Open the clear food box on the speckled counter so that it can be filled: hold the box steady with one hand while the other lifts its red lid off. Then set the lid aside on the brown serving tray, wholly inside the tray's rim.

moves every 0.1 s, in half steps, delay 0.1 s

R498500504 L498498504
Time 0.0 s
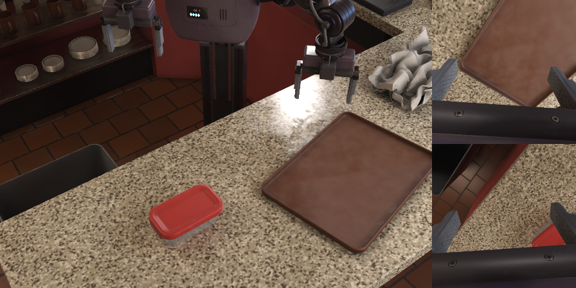C543 R446677517500600500598500480110e429616594 L557698494500600500598500480110e580627567

R498506499500484496500 L501504507495502504500
R497514492498460490500e479504498 L502510513487506511500e548510529
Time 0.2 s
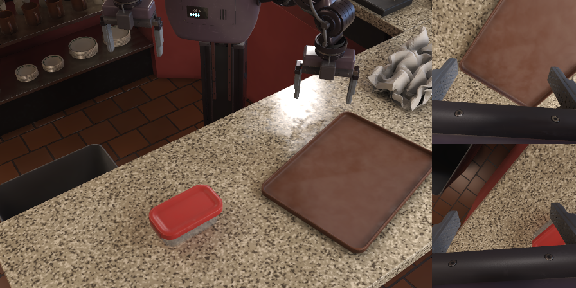C543 R446678516502600500599498490110e428616593 L557699494497600497598502479110e582628567

R499520488494440486500e465508498 L502516517479510518500e575524546
R500524487493430483500e459514492 L502520522476512521500e593546551
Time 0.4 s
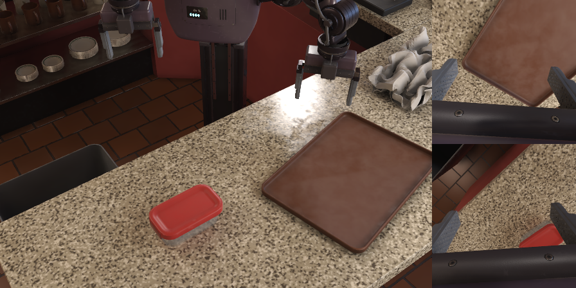C543 R446680515507600499599494508110e424617594 L557701496492599492597506475110e591630573

R499526484491426482500e454522480 L500522522474514525500
R497526480488424480500e450530474 L497522519472514524500
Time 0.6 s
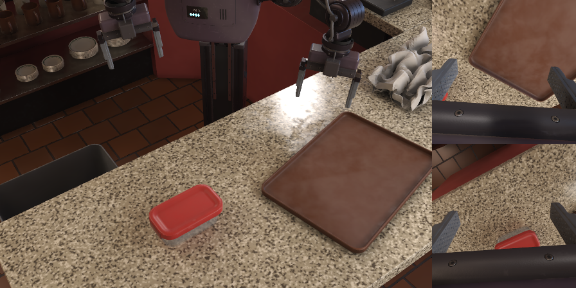C543 R446683513516599499589486543110e419618592 L558704499479596480594513468110e602637580

R498528478485424481500e452534475 L493522514472514524500
R497528480481426481500e457532478 L489520512473514522500
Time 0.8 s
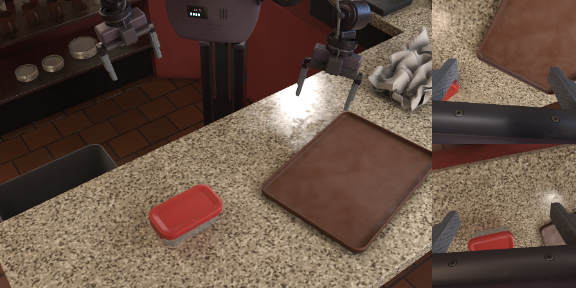C543 R446686511521598499577484562110e414622590 L557706499472592473591517463110e611648585

R496524482480428483500 L486518511471514521500
R497522485477434484500 L483516507472512519500
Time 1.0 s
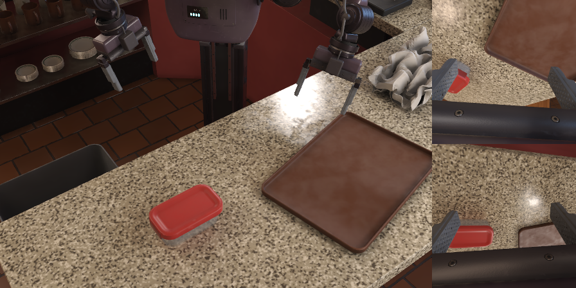C543 R446689508530595499550485585110e409625589 L555708500461584463587520454110e618663588

R498522486476436485500e483512493 L477516501473512517500e517664493
R498524483473432483500e472528485 L463518494470514518500e497654492
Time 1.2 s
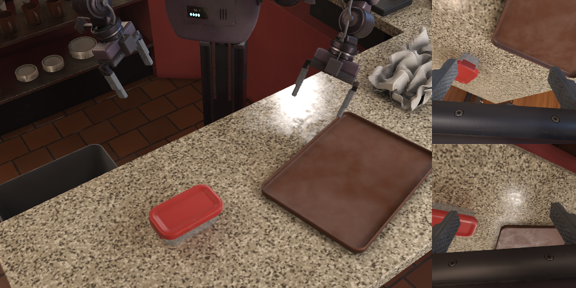C543 R446692506536593499526492596110e407626589 L552710500454577456583520448110e620682587

R499526481469430482500e465536480 L450520483470514518500e491608504
R494528481466432482500e468536483 L434518470469514516500e493552505
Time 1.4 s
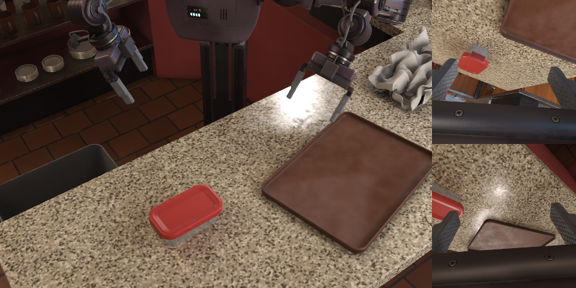C543 R446694504542591498505499600110e402630587 L548712498448570451580520443110e619695588

R494522486467440485500e476530485 L432512467472514510500e496518495
R498514490474456489500e485522490 L448506475483510507500e499490488
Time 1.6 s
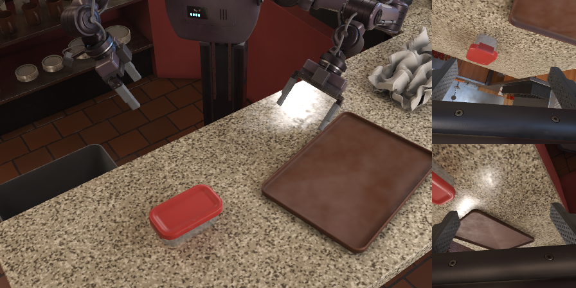C543 R446698501549587498478515596110e399634586 L539714493442561447575516436110e618698588

R501508494481470493500e492512494 L463502481491506504500e504466488
R500508496484474492500 L468502483493504501500e507438490
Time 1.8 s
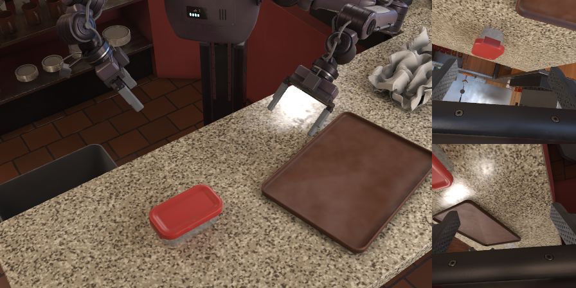C543 R446699500551586497468522592110e398635585 L535714490440559446573515434110e619695586

R497508496484474492500 L474502484493502501500e501460485
R497512494481470493500e491522486 L472504481495502502500e484534467
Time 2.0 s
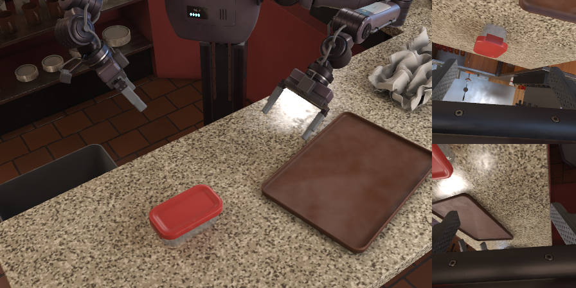C543 R446699500554584498462527589110e397636585 L533715489440558445573513433110e619689585

R498516487470458489500 L451506468493506501500e459590436
R498522483460446486500 L432510458492508498500
